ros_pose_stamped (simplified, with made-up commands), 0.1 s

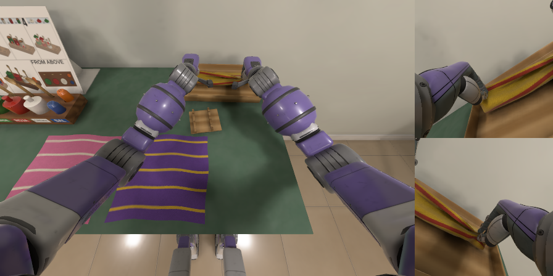R 706 -162 61, 52 -2 -86, 85 -3 52, 0, tips 15 31 124, 21 45 124, 3 43 124, -13 47 122. L 713 51 67, 52 -2 -85, -85 3 -52, 0, tips 14 -44 122, 17 -51 125, 3 -44 123, -12 -47 121. Base. Head 0 60. Camera 160 0 453, 50 0 -87, 0 -100 0
right_pose: {position: {x: 0.7060, y: -0.1617, z: 0.0610}, orientation: {x: 0.692, y: 0.670, z: 0.187, w: 0.193}}
right_gripper: {position: 0.0000}
right_thumb: {thumb_x: 0.0150, thumb_y: 0.0306, thumb_z: 0.1240}
right_index: {index_x: 0.0205, index_y: 0.0451, index_z: 0.1238}
right_middle: {middle_x: 0.0033, middle_y: 0.0435, middle_z: 0.1236}
right_ring: {ring_x: -0.0127, ring_y: 0.0468, ring_z: 0.1215}
left_pose: {position: {x: 0.7134, y: 0.0507, z: 0.0670}, orientation: {x: -0.667, y: 0.693, z: -0.195, w: 0.189}}
left_gripper: {position: 0.0000}
left_thumb: {thumb_x: 0.0135, thumb_y: -0.0437, thumb_z: 0.1217}
left_index: {index_x: 0.0173, index_y: -0.0512, index_z: 0.1247}
left_middle: {middle_x: 0.0033, middle_y: -0.0437, middle_z: 0.1234}
left_ring: {ring_x: -0.0125, ring_y: -0.0472, ring_z: 0.1212}
base: {forward: 0.0000, left: 0.0000, turn_left: 0.000}
head: {pan: 0.000, tilt: 1.048}

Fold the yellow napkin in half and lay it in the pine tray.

right_pose: {position: {x: 0.6952, y: -0.1625, z: 0.0536}, orientation: {x: 0.694, y: 0.672, z: 0.181, w: 0.187}}
right_thumb: {thumb_x: 0.0177, thumb_y: 0.0588, thumb_z: 0.1129}
right_index: {index_x: 0.0194, index_y: 0.0314, index_z: 0.1171}
right_middle: {middle_x: 0.0045, middle_y: 0.0380, middle_z: 0.1204}
right_ring: {ring_x: -0.0126, ring_y: 0.0466, ring_z: 0.1215}
left_pose: {position: {x: 0.7031, y: 0.0514, z: 0.0586}, orientation: {x: -0.669, y: 0.695, z: -0.190, w: 0.184}}
left_thumb: {thumb_x: 0.0179, thumb_y: -0.0629, thumb_z: 0.1123}
left_index: {index_x: 0.0194, index_y: -0.0371, index_z: 0.1185}
left_middle: {middle_x: 0.0052, middle_y: -0.0388, middle_z: 0.1209}
left_ring: {ring_x: -0.0124, ring_y: -0.0476, ring_z: 0.1212}
base: {forward: 0.0001, left: 0.0000, turn_left: 0.000}
